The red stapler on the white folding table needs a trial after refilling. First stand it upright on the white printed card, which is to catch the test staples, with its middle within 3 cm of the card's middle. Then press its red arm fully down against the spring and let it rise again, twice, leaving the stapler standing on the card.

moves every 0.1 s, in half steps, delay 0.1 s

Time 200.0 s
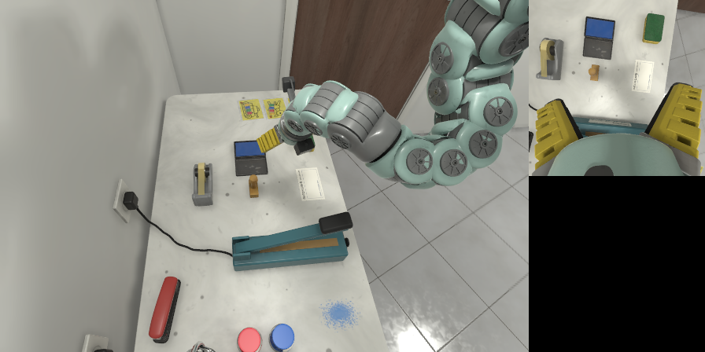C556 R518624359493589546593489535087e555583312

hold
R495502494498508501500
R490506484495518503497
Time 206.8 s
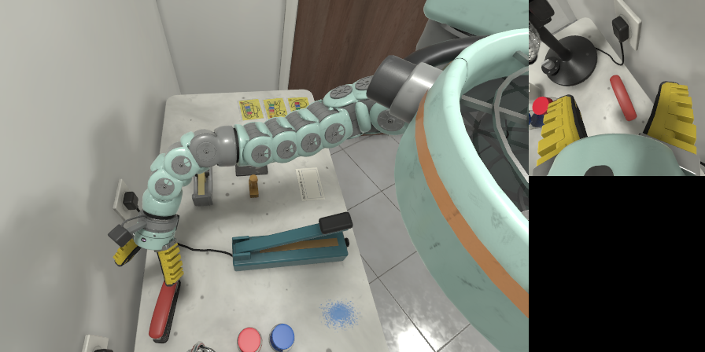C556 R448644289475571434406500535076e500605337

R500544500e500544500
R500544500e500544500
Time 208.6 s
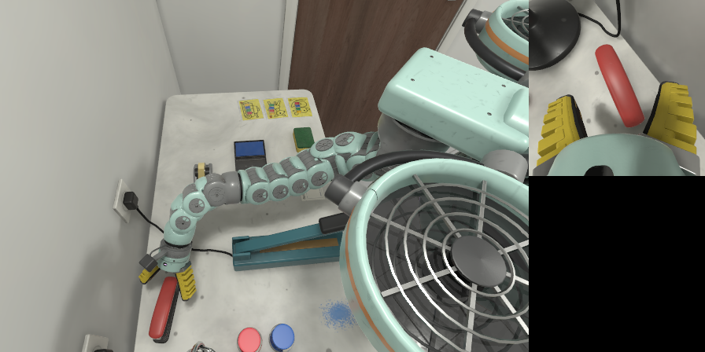C556 R448678289475571434406500535076e500641337

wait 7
R495514494
R491530487502498499500
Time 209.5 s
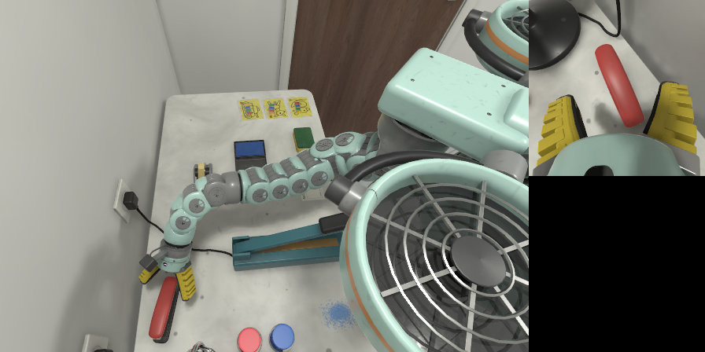C556 R448678289475571434406500535076e500641337

R489546482505496497500
R487550480504498499500
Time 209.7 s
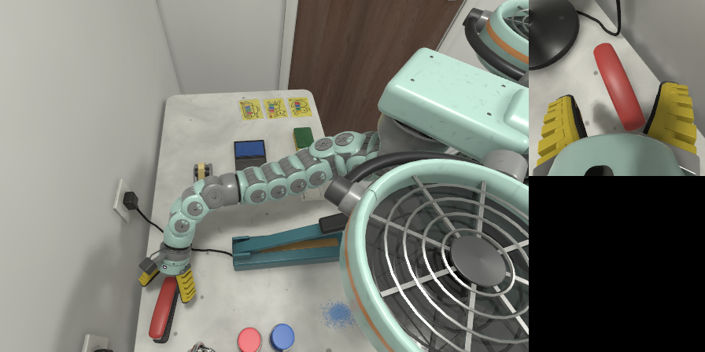C556 R447682287476572434406500534076e497640336

R487548480
R491544481502500499500
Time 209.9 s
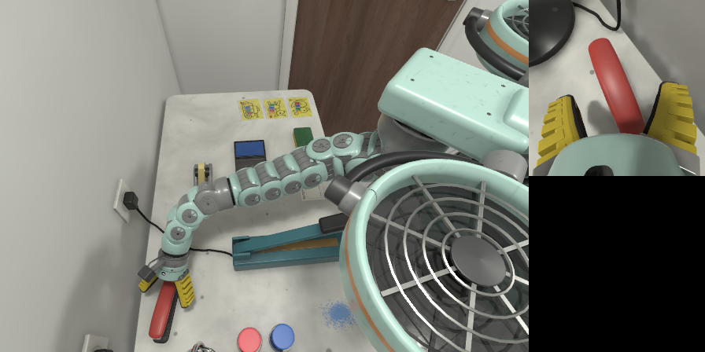C556 R445688285477572435406500534076e495641333

R494532486
R493518489
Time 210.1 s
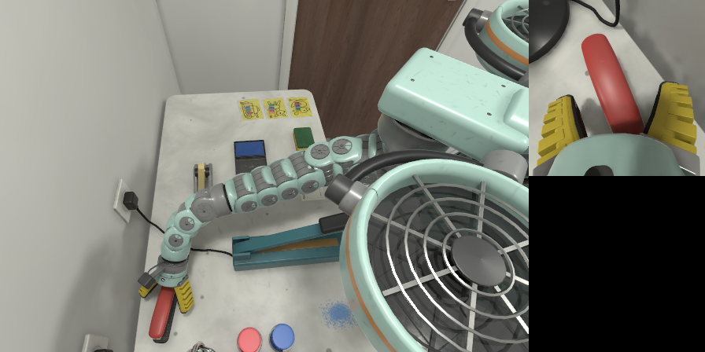C556 R445692283478573435406501533076e493641330

hold
R499504498
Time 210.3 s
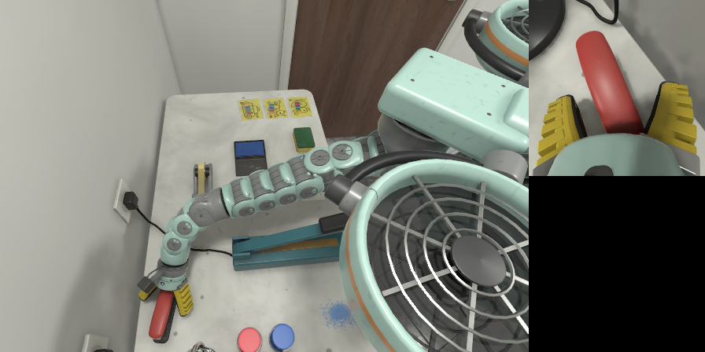C556 R444694282477573436406501534076e493641329

hold
R500500500500500500460
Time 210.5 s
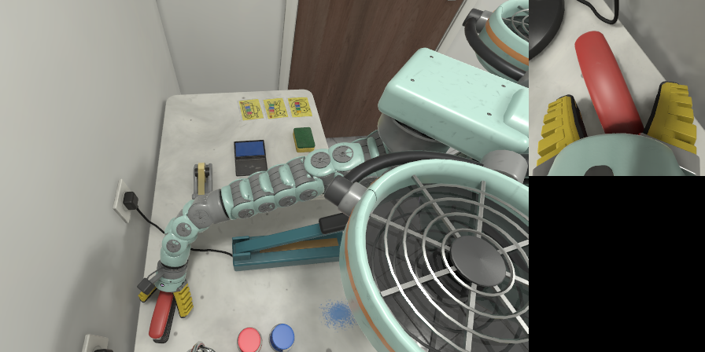C556 R444694282477573436406501534076e493641328

R500500500500500500460
R500500500500500500460
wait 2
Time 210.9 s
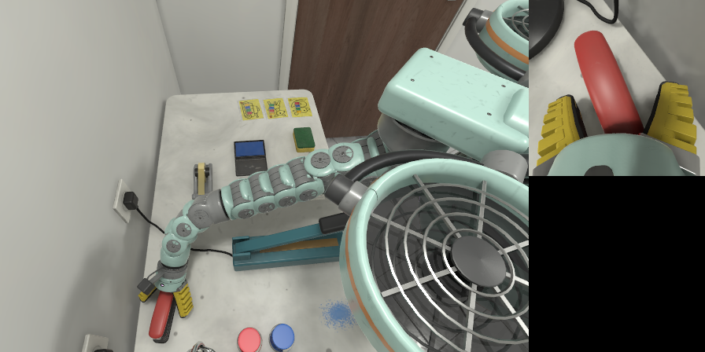C556 R444694282477573436406501534076e493641328

hold
R499500502500500500460
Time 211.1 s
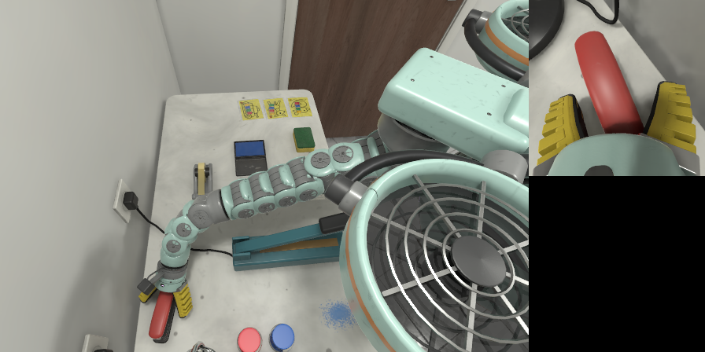C556 R444694282477573436406500534068e493641328

R500500500500500500460
R500500500500500500460
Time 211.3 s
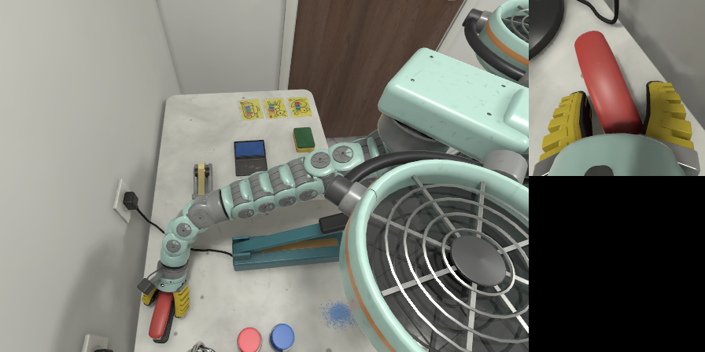C556 R444694282477573436406500534052e493641328

R501500498500500500465
hold
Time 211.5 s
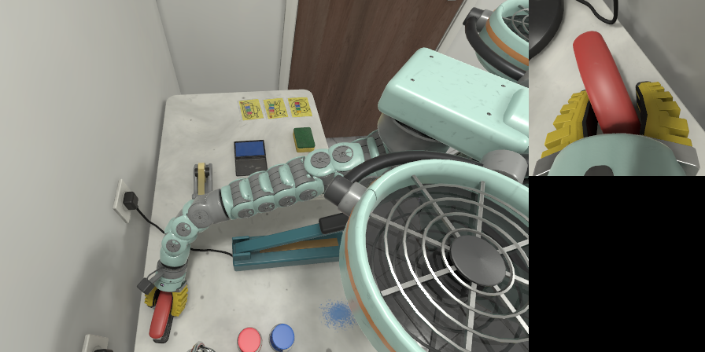C556 R444694282477573436406500534037e493641328

R500502500
R499500502
